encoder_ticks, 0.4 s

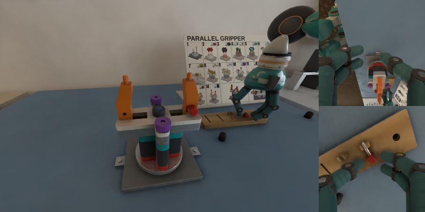R joints 61 74 -61 98 -97 78 -27, 457 -353 39, 0 0 -100, -43 -90 0, 26, tips 0 -22 146, 12 21 146, -12 21 147. L joints 78 97 -58 128 -65 73 45, 343 253 224, 0 -31 -95, 100 -7 2, 26, tips 0 22 145, 12 -21 146, -12 -21 146. Torso joints 473. Base. Head -9 30. Camera 197 -15 249, 85 -14 -51, -16 -99 0
2747,2891,1354,3167,943,2932,1745,26,0,-22,146,12,21,146,-12,21,147,2930,3155,1393,3506,1314,2882,2560,26,0,22,145,12,-21,146,-12,-21,146,473,0,0,2048,1942,2395

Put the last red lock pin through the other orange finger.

2744,2889,1353,3166,940,2928,1745,17,0,-16,146,12,17,146,-12,16,147,2930,3155,1392,3506,1314,2882,2560,25,0,21,145,12,-21,146,-12,-21,146,473,0,0,2048,1944,2395
